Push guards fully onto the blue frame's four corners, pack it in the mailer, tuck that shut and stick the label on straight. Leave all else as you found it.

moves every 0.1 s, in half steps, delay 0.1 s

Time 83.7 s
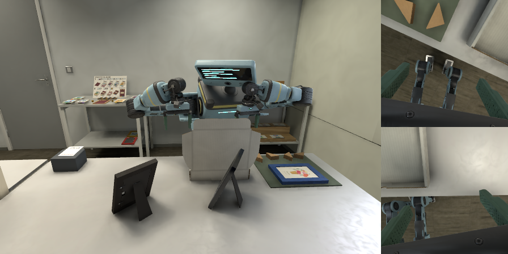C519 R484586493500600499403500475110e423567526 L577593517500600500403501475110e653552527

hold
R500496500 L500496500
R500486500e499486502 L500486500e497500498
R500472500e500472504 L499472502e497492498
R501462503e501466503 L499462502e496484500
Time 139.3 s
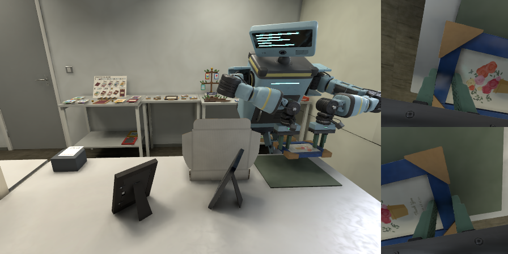C519 R620610489500600500400500492026e547532495 L666610494499600499400499491026e742556514

hold
hold
hold
hold
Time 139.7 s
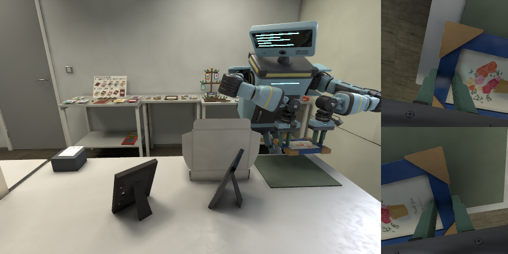C519 R621610492501600501400501491026e547532494 L667609496500600500400500491026e742556515

B500499500
B500496500
B499492500
B499489499
B499486499
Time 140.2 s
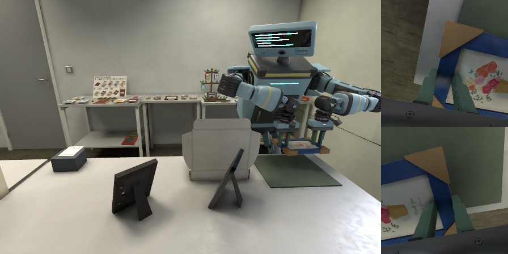C519 R618610492500600501400501491026e544532495 L664609496500600500400500491026e739556515

B499483499
B499481500
B499478499
B498475499
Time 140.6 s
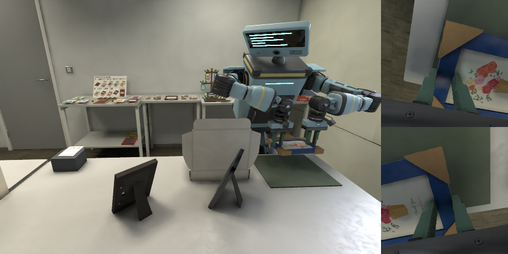C519 R610610492500600501400501492026e536532494 L655609496500600500400500491026e731556514

B498473499
R497500501 B498471499
B498469499
B498467499
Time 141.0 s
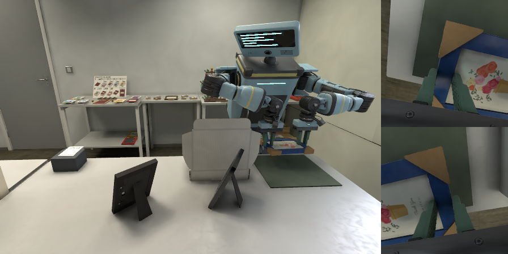C519 R597610492500600501400501492026e523532495 L642609496500600500400500492026e718556514

B497465499
B497464498
L500500500 B497462498
B498461499
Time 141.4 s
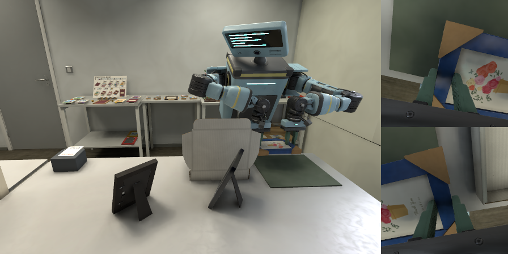C519 R581610492500600501400501493026e507532495 L626609496500600500400500492026e702556513

B498461499
B497461498
B497461498
B497461499
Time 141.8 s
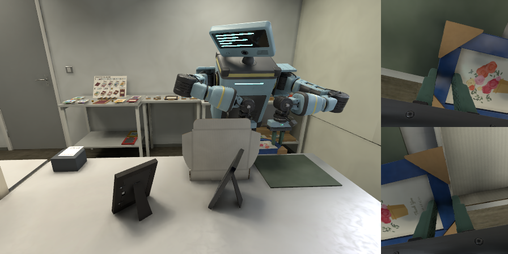C519 R563610492501600501400501493026e489532495 L608609496500600500400500492026e685556513

B497460499
B497461498
R498500499 B498462498
B498464499
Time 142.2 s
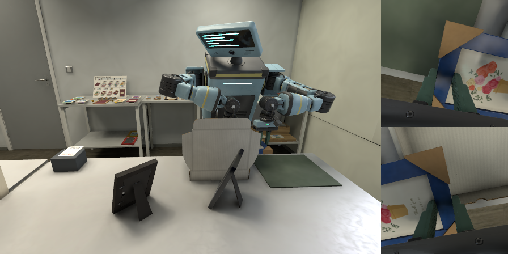C519 R545610492501600501400501493026e471532496 L591609496500600500400500493026e667556512

R499500497499500502500 B498465499
B497466499
B497467499
B498470499
